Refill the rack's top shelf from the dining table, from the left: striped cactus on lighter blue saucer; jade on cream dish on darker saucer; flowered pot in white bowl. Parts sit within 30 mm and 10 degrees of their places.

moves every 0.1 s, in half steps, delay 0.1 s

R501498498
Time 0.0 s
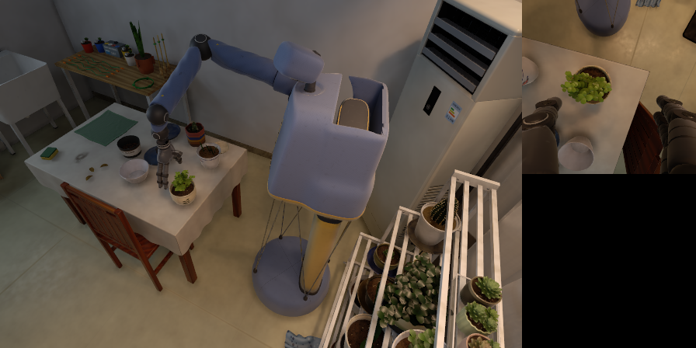C546 R390780521501600500472500404152t500408677i515590678m485590678e434656613

E490496
E466485
E433470
E400455
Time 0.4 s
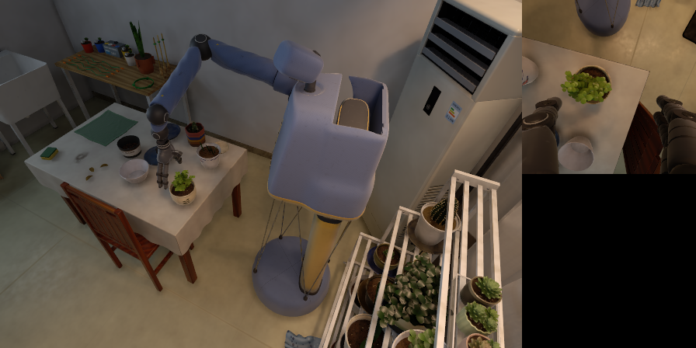C546 R389780521501600500472500404152t500408677i515590678m485590678e434656613

R503498497 E378446
E371442
E381447
E407458
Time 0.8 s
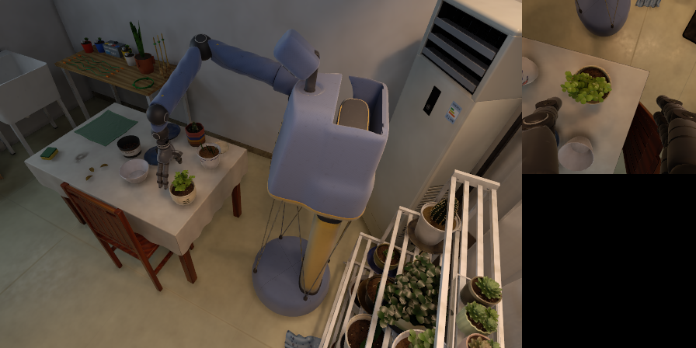C546 R390780521501600500472500404152t500408677i515590678m485590678e434656613

E442474
hold
hold
hold
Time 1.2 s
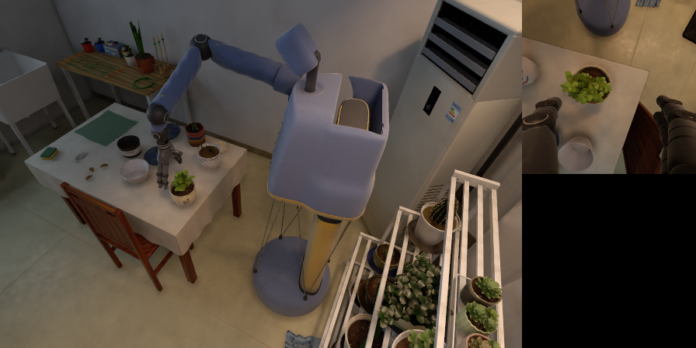C546 R390780521501600500472500404152t500408677i515590678m485590678e434656613

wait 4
Rt500495497i500505497m500505497
Rt500486491i500514492m500514492
Rt500478485i500523486m500523486
Rt500477483i500524485m500524485
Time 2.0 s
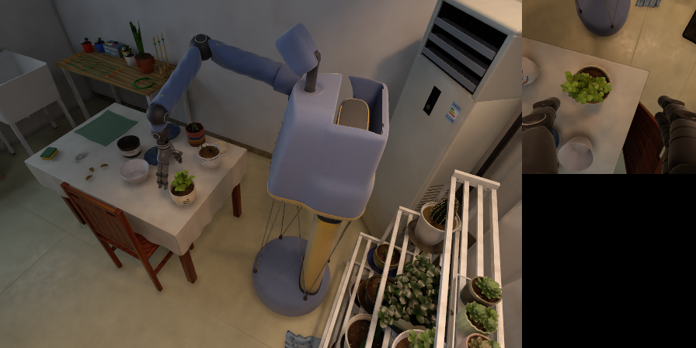C546 R390780521501600500472500404152t500404674i515594676m485594676e434656613

Rt500485487i500517488m500517488
Rt500492493
hold
Rt500499499
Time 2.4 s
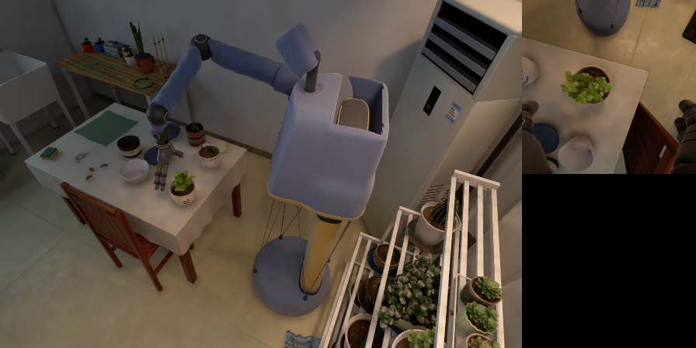C546 R390780521501600500472500404152t500382657i515617661m485617661e434656613

hold
B505493504
B513482511
B522470519
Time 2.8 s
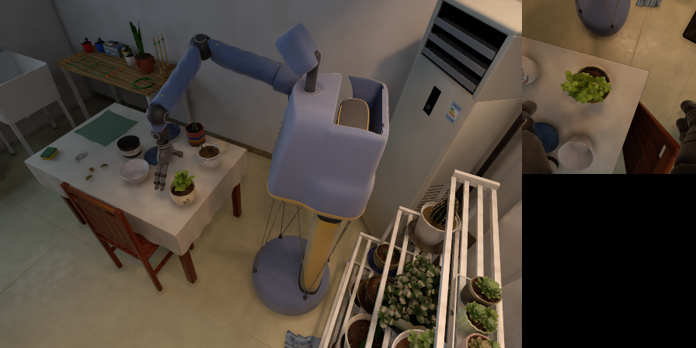C546 R389779521501600500472501404152t500381657i515618660m485618660e433656614

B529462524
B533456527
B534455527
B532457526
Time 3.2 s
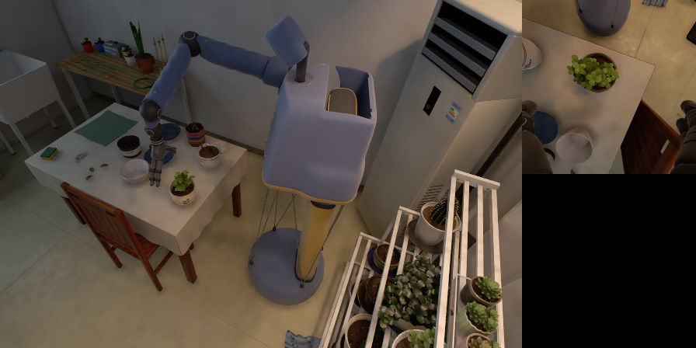C546 R379780529501600500479500402152t500381657i515618660m485618660e419656623

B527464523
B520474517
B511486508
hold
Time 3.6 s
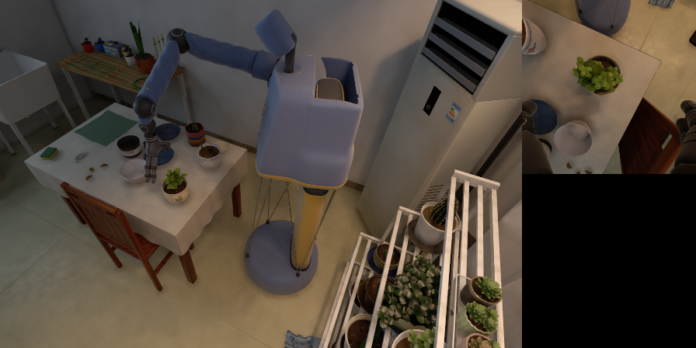C546 R372780534501600500485500401152t500381656i515618660m485618660e403656630

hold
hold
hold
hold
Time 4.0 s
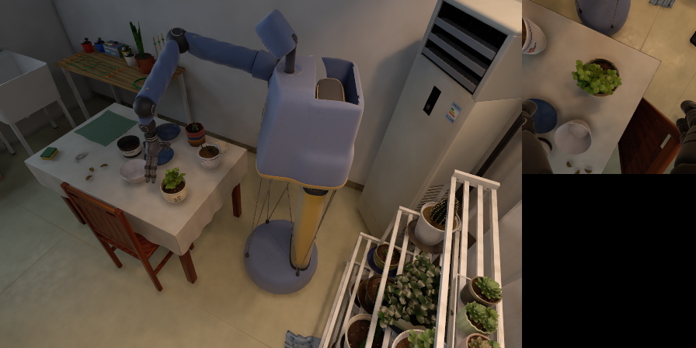C546 R372779533501600500485501401152t500381656i515618660m485618660e402656631

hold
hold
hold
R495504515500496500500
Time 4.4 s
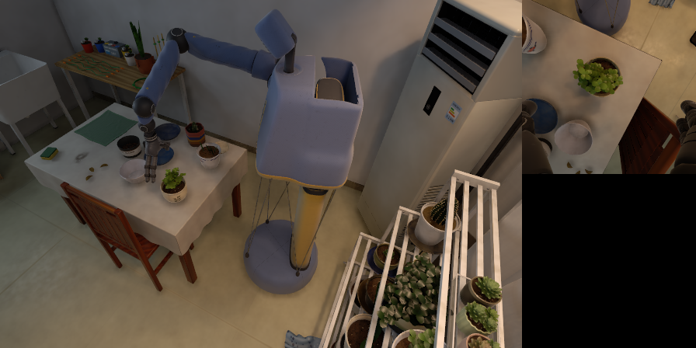C546 R371780534501600500485500401152t500381656i515618660m485618660e403656632

R486512537500494500500
R477522559500490500500
R470528575500486500500
R465532585500484500500e517510551
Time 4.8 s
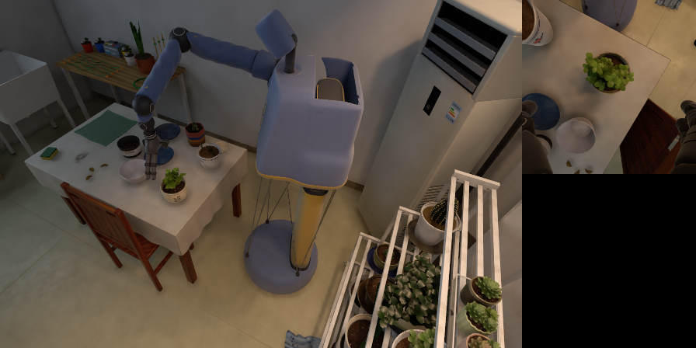C546 R368784544501600500491500400152t500381656i515618660m485618660e404657637

R464532590501484502500
R463532590501484502500
R461534593501484502500
R462534595501484502500e520512548
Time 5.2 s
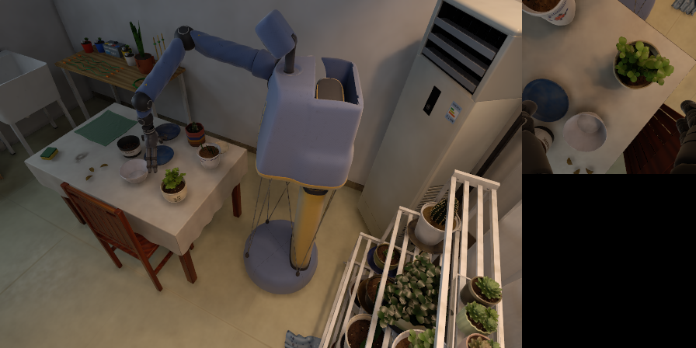C546 R359791564501600500504500400152t500381656i515618660m485618660e408660649

R462534595501484502500
R461532593501484502500
R461534593501484502500
R461534593501484502500e512516528
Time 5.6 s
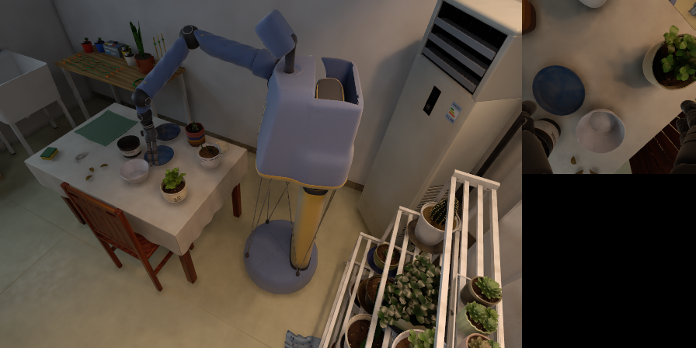C546 R350799585501600500516499401152t500381656i515618660m485618660e412662659

R461534593503482501500
R461534591503482501500
R463536590501482502500
R464542590501480502500
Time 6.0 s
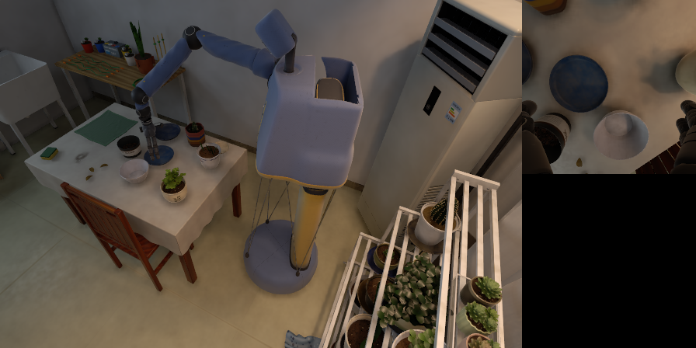C546 R341808605501600500530500404152t500381656i515618660m485618660e415665665

R466548583501482504500e499530504
R472558563501490502500e499542504
R482560543501496502500e499568504
R492552524e500568506
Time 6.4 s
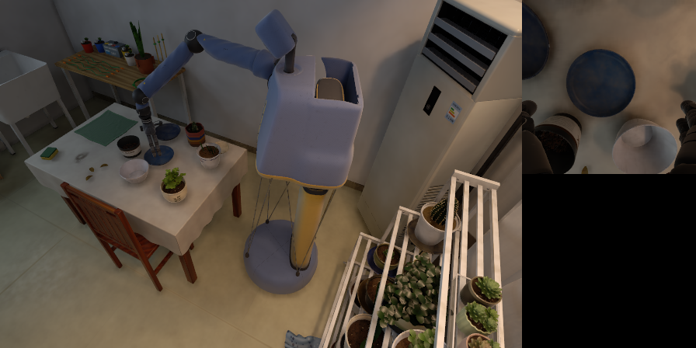C546 R334820622501600500540499408152t500381656i515618660m485618660e416672668

R497536510e495542498
R504522499
R501502496
hold
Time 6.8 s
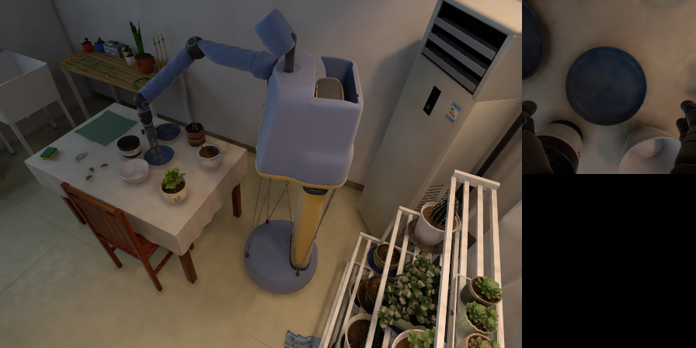C546 R334827624500600500540500408152t500381656i515618660m485618660e416680668

hold
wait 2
R504494499
hold
R503494497
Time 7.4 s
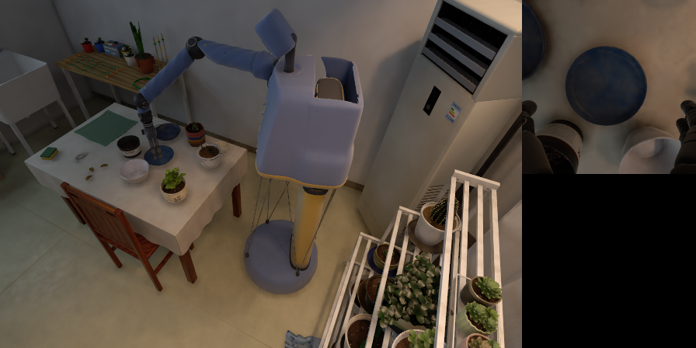C546 R334827624500600500540500408152t500381656i515618660m485618660e416680668

hold
hold
hold
R504512501
R507528502
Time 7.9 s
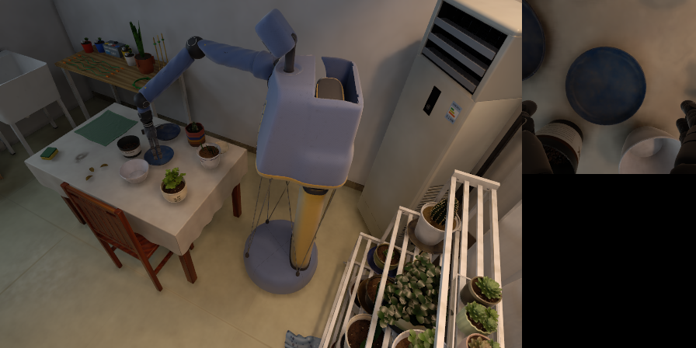C546 R334827624500600500540500408152t500381656i515618660m485618660e416680669

R510544503
R508552505
R509556507
R510552505
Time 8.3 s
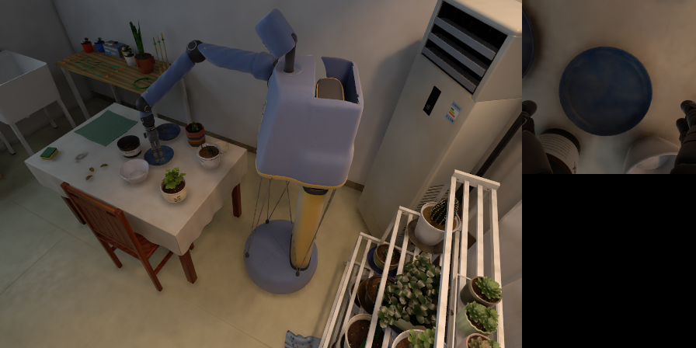C546 R335836625500600500540500408152t500381656i515618660m485618660e416687668

R508540504
R507528502e497522491
R504512499
hold
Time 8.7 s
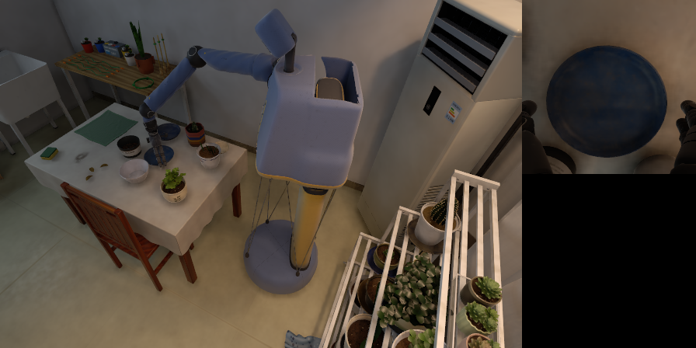C546 R337846626500600500540500408152t500381656i515618660m485618660e416693667

hold
hold
Rt500504504i500495503m500495503
Rt500512511i500487509m500487509
Ri500487509m500487509
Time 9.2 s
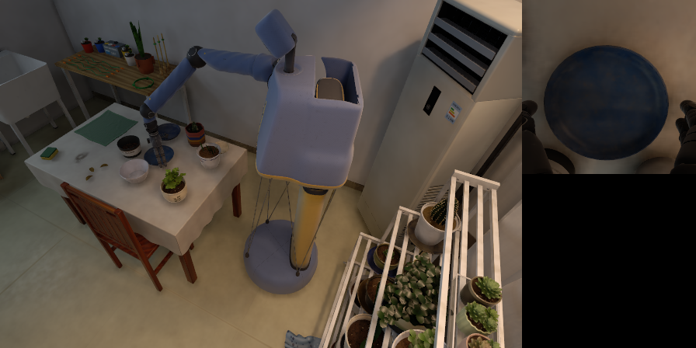C546 R337846626500600500540500408152t500383658i515616661m485616661e416693667

Rt500513510i500489507m500489507
Rt500515510i500490507m500490507
Rt500501500i500486509m500486509
Rt500503501i500497501m500498501
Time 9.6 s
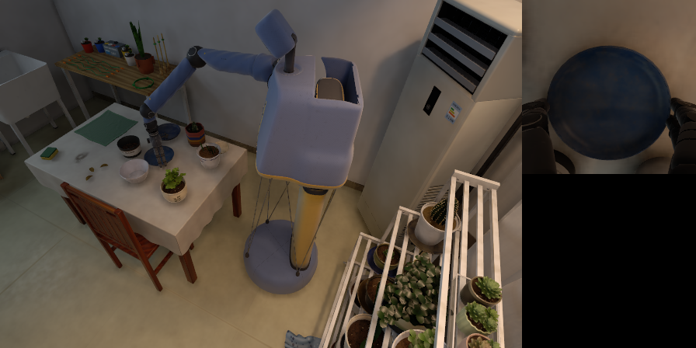C546 R337846626500600500540500408152t500395669i515605670m485605670e416693667

Rt500508504i500493503m500494502
Rt500517509i500493502m500494502
R502498499t500518509i500490504m500491504
Rt500518508i500489505m500489505
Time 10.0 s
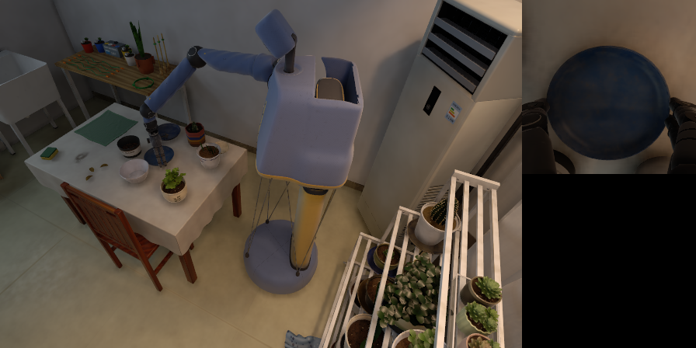C546 R337846626500600500540500408152t500395669i515604670m485603670e416693667

Ri500488506
R501494497t500516508
R501478497i500487506
R501456497
R502430499
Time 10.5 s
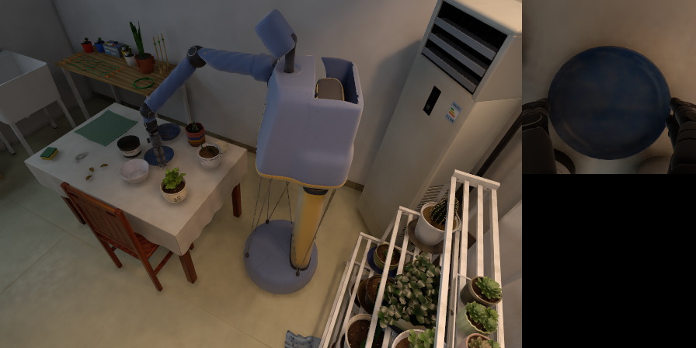C546 R337845626500600500540500408152t500396670i515604670m485604670e416692667

R503412497
R506398494e508442516
R510392488e509436512
R513390484e511438513
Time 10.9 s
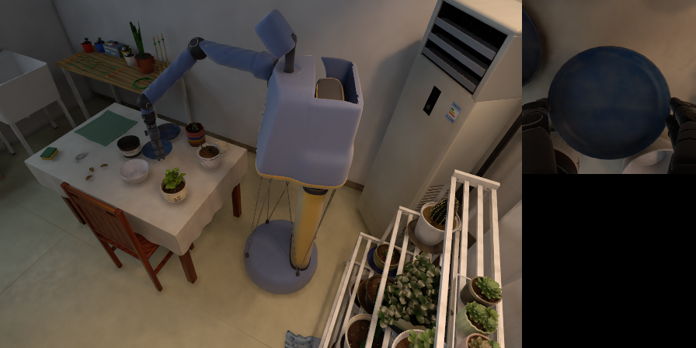C546 R337828626499600500540500408152t500396670i515604670m485604670e418681672

R516392479e509438507
R520392474
R524394468
R527400463499496498500
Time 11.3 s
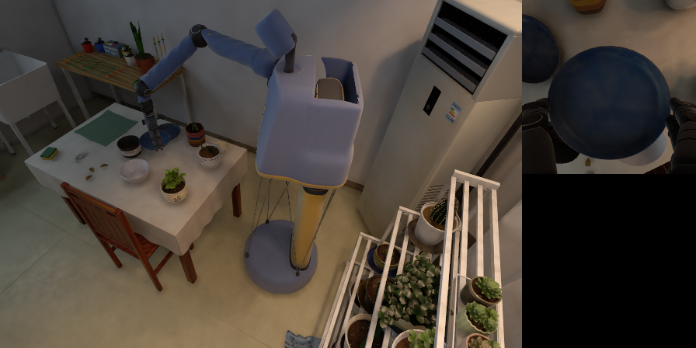C546 R340805622499600500540500408152t500396670i515604670m485604670e422666676

R530406459499492498500e508448497
R532416459501480497500
R530428459502468499500
R531436457500462500500
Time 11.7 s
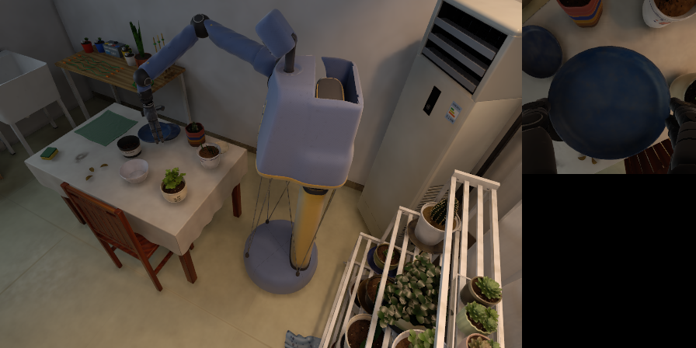C546 R346785614499600500547500412152t500396670i515604670m485604670e425653677

R535434455499462498500
R539434450501462497500e505450485
R542434444502464499500
R546434439500464500500
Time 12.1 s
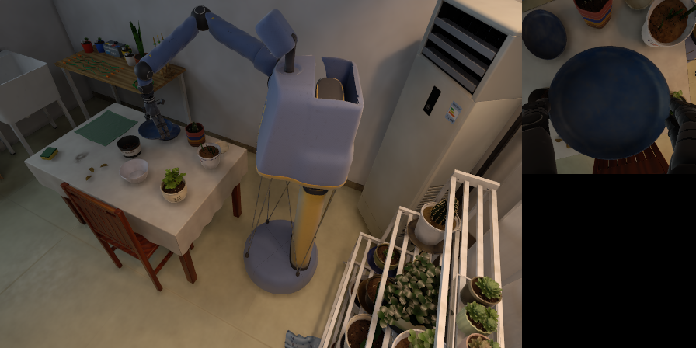C546 R353771605499600500570501428152t500396670i515604670m485604670e427643676

R551434435499462498500
R554434431499462498500
R555434429501464497500e501454472
R554436427501464497500e501450468
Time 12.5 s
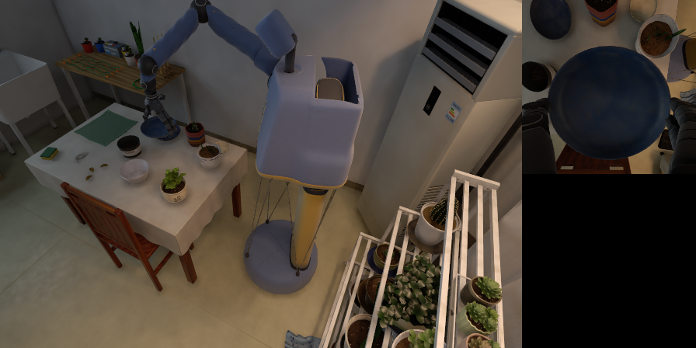C546 R363758592499600500587501450152t500396670i515604670m485603670e429632672

R554434425499462498500e503450467
R556436426499462498500
R555436429500464500500
R549442435500468500500
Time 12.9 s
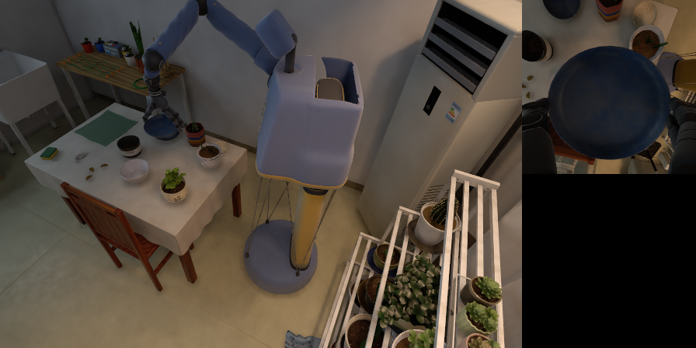C546 R375744576499600500597501476152t500396670i515604670m485603670e430621665

R543450442499470498500
R533462456499478498500t500515507i500487506m500488506
R523470468499484498500
R513484483
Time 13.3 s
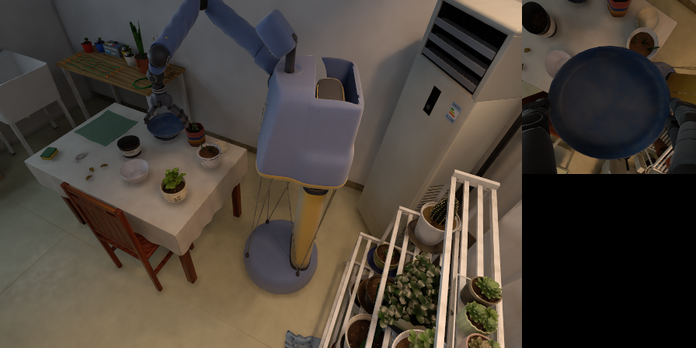C546 R384734565499600500600501498152t500396669i515604670m485603670e430613659

hold
R503498497500500500500
hold
hold
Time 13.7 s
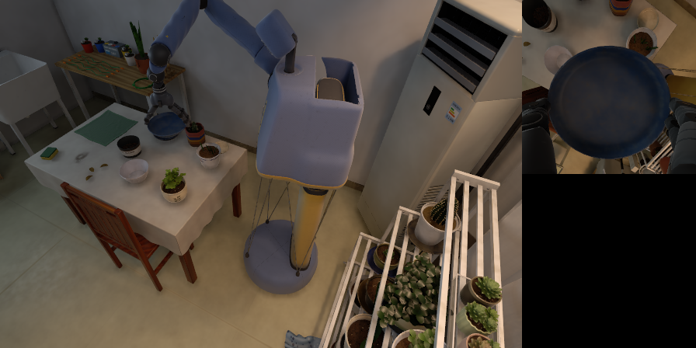C546 R385732563500600500600500502152t500396669i515604670m485603670e431612658

B500500502
B499500506
R501498497 B498500510
B497500514
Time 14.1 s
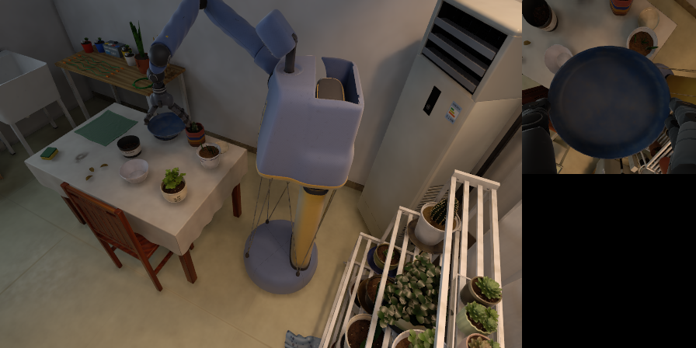C546 R385732561500600500600500502152t500396669i515604670m485603670e430612657

B497500519
B496500524
B495500528
B494500531
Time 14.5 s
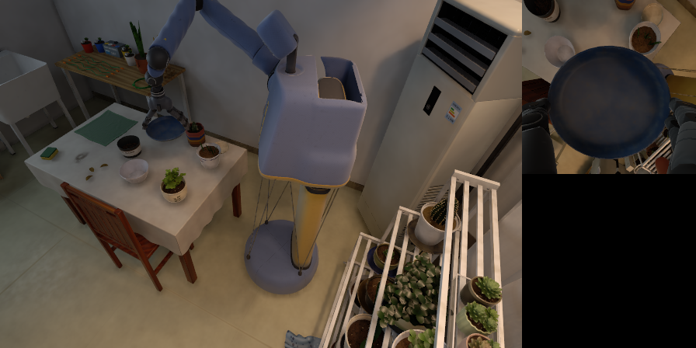C546 R385732552500600500600500508152t500396669i515604670m485603670e425612650

B494501535
B493501539
B492500543
B492500547
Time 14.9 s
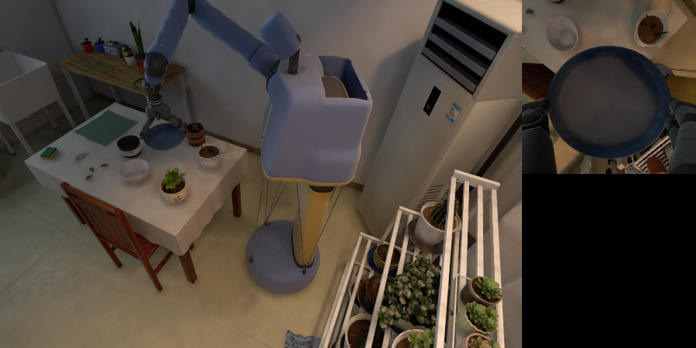C546 R387732535500600500598500518152t500396669i515604670m485603670e416612637

B491500551
B490500555
B490500558
B489500561
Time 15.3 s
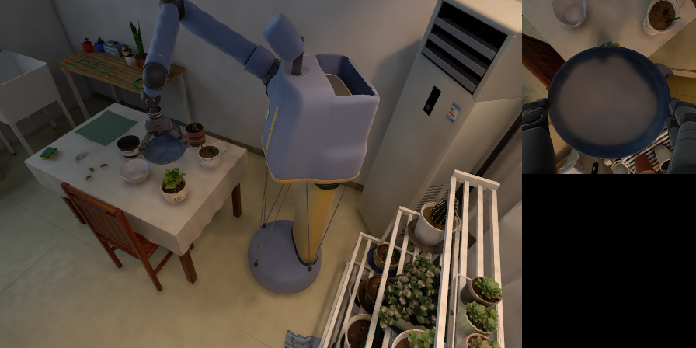C546 R393732511500600500594500533152t500396669i515604670m485603670e406612616

B488501564
B488501567
B488500570
B487500572
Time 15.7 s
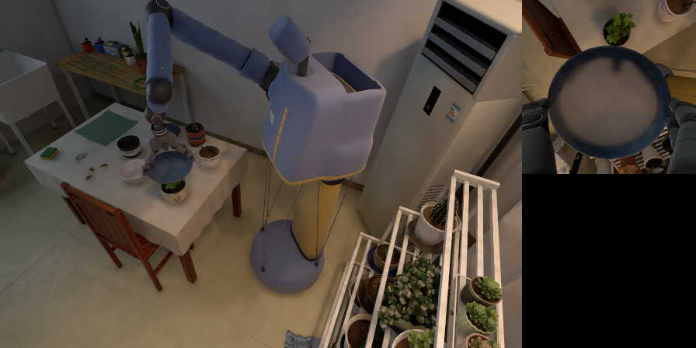C546 R405732482500600500587500550152t500396669i515604670m485603670e398612587

B487500574
Rt500514506i500486506m500488505 B487500577
B486500579
B485500580
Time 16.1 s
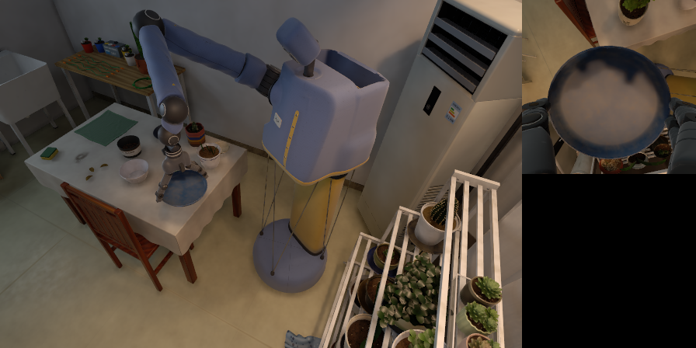C546 R426732451500600500573500568152t500396669i515604670m485603670e396612552

B485500582
B485500584
B485500585
B485500587
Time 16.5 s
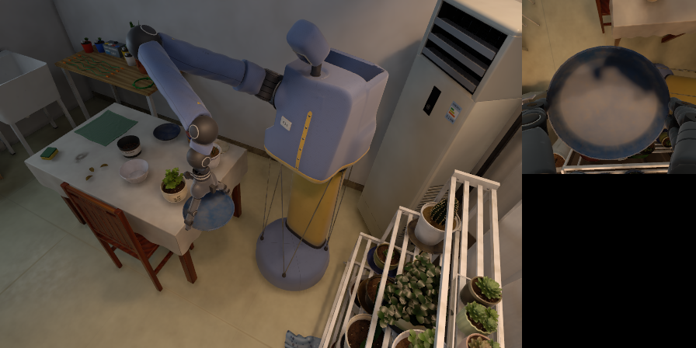C546 R456732424500600500554500584152t500395668i515603670m485602671e402612515

Rt500516508i500488506m500490505 B485500587
B484500588
B484500588
B484500588
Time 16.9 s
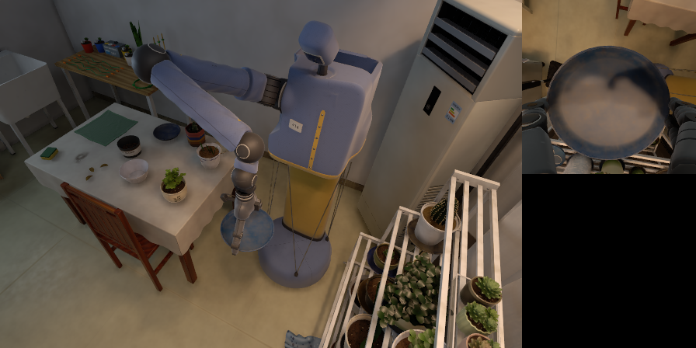C546 R494732404500600500531500595152t500395669i515603670m485603670e419612478

B484500588
B484500588
B485500587
B485500587
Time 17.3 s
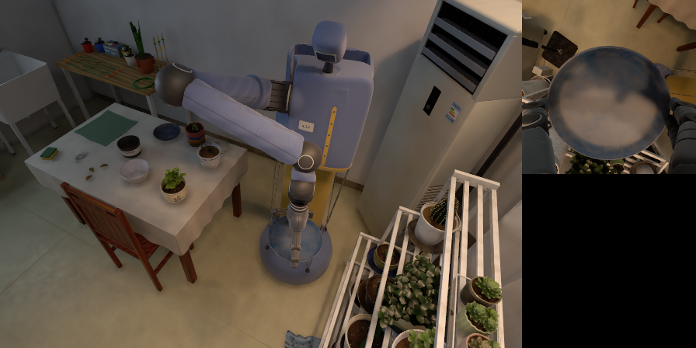C546 R537732395500600500505500600152t500396669i515604670m485603670e445612446

B484500586
B484500585
B485500584
B486500582
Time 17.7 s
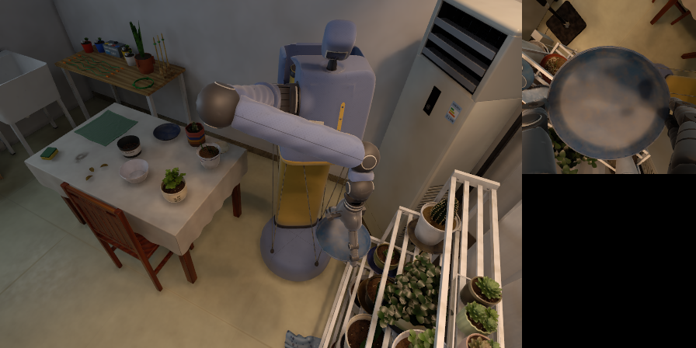C546 R580732397500600500479500598152t500396669i515604670m485603670e478612423

B486500580
B486500579
B486500577
B487500574
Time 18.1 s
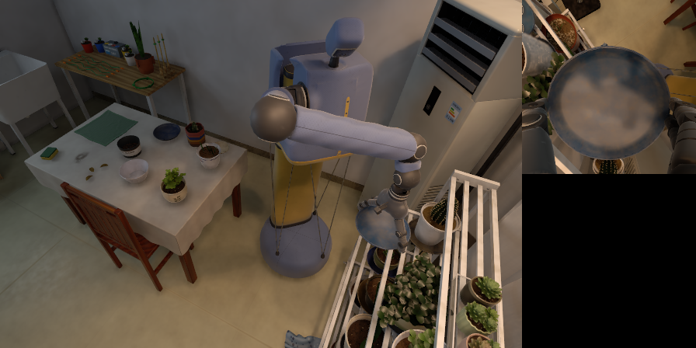C546 R619732409500600500456500590152t500396669i515604670m485603670e513612409

B487500571
B487500569
B488500566
B489500563
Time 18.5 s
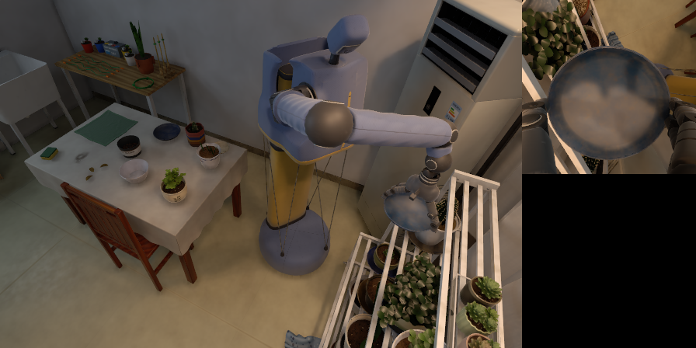C546 R649732428500600500437500578152t500396669i515604670m485603670e546612405

B489500560
B490500557
B491500553
B491500549
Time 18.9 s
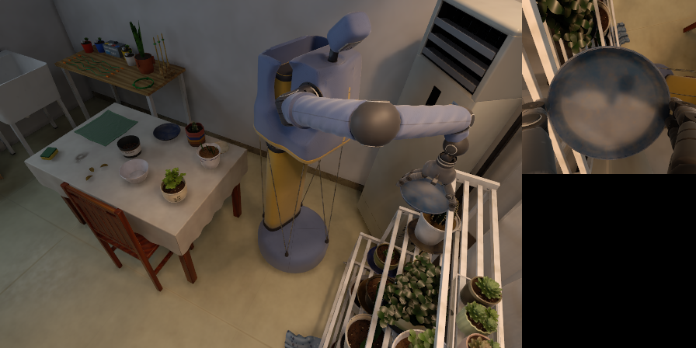C546 R672732448500600500424500565152t500396669i515604670m485603670e575612407

B491500546
B492501543
B493501539
B494500534
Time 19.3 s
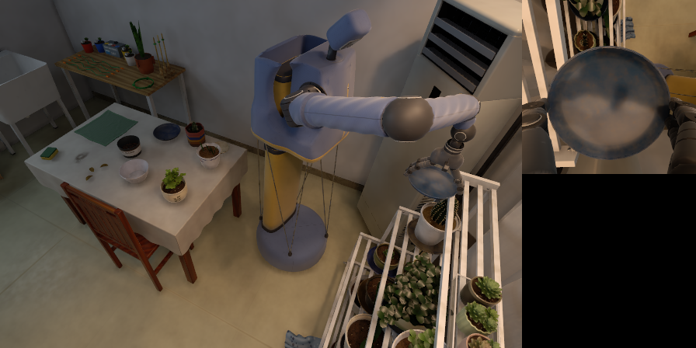C546 R686732466500600500416500554152t500396669i515604670m485603670e596612412

B495500530
B496500527
B496500522
B497500518
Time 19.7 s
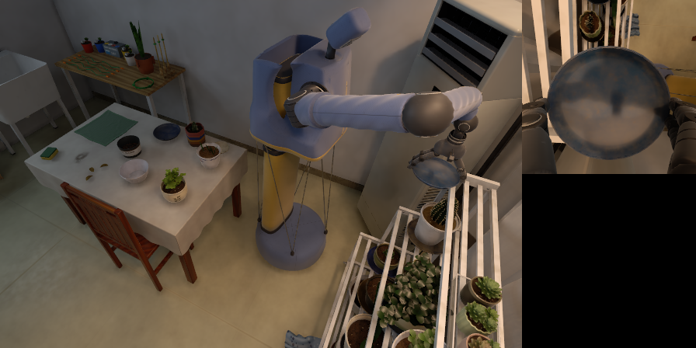C546 R695732479500600500411500546152t500396669i515604670m485603670e610612417

B498500514
B498500509
B499500505
hold
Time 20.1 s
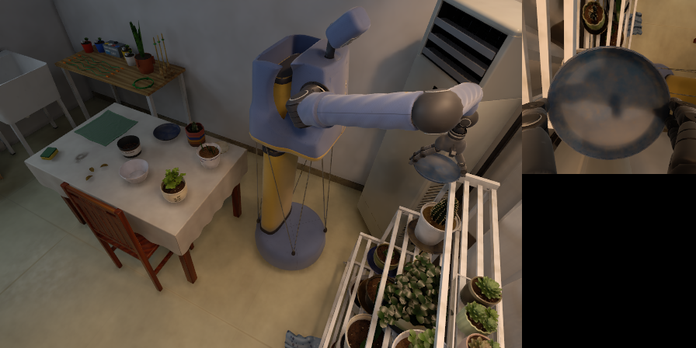C546 R698732485500600500409500542152t500396669i515604670m485603670e616612419

hold
hold
hold
R514498491
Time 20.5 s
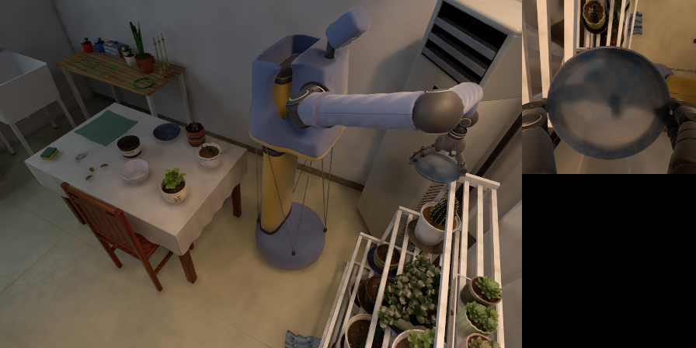C546 R698732486500600500409500542152t500396669i515604670m485603670e616612419

R529500476
R548504460500502500500
R560504450
R570504440499502499500e523512508
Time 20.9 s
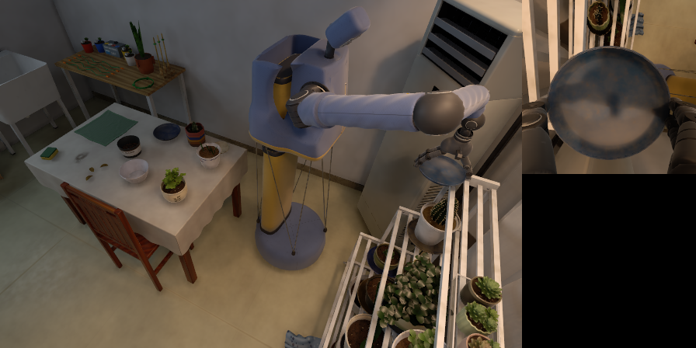C546 R704733480500600500409500542152t500396669i515604670m485603670e618614419

R576504437499504499500e527510512
R577506436e531516514
R573506437499502499500e535520515
R565510446499502499500e534520514
